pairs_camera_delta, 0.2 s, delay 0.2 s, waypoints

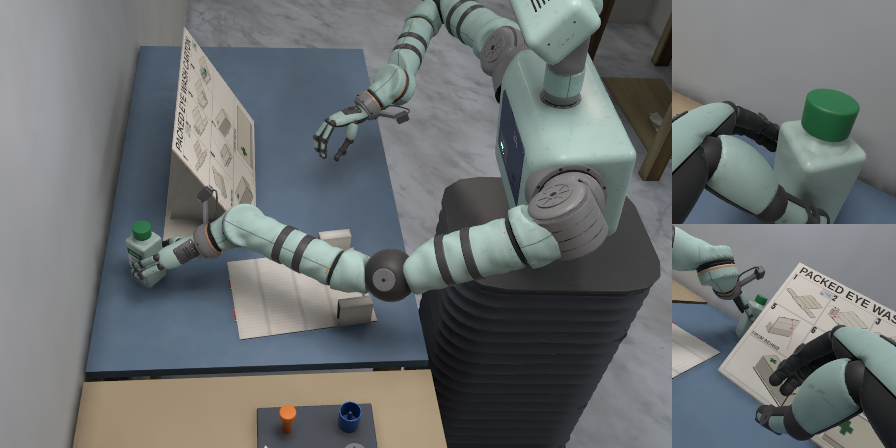R -11 -147 1578, -32 91 26, -86 -17 -49, 19, tips 13 24 104, 18 55 105, 4 56 105. L -351 60 1421, -69 8 72, 57 -55 61, 66, tips 13 -1 105, 18 -78 106, 4 -81 105. Base. Camera 1147, 7 -70 -71

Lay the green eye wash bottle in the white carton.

R: position x=+1 y=+0 z=-1 grip=-1 thumb thumb_x=+1 thumb_y=+1 thumb_z=+0 index index_x=+0 index_y=+1 index_z=+0 middle middle_x=+0 middle_y=+0 middle_z=-1 | L: position x=-15 y=+1 z=+15 rotation rx=+0.0 ry=-0.1 rz=+0.0 grip=-8 thumb thumb_x=+0 thumb_y=-4 thumb_z=-1 index index_x=+0 index_y=+6 index_z=-1 middle middle_x=+0 middle_y=+7 middle_z=+0 | base forward=+0 left=+0 turn_left=+0.0
